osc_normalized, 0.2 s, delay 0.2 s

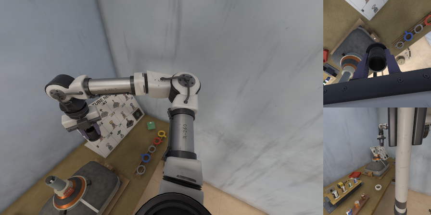R 482 370 316, 1 0 -100, 71 -70 1, 34. Base. Head 13 41. Camera 252 19 727, 73 17 -66, 23 -97 0

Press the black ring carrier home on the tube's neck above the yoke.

[-0.288, 0.052, 0.043, 0.000, 0.000, 0.000, 0.55, 0.000, 0.000, 0.000, 0.000, 0.000]
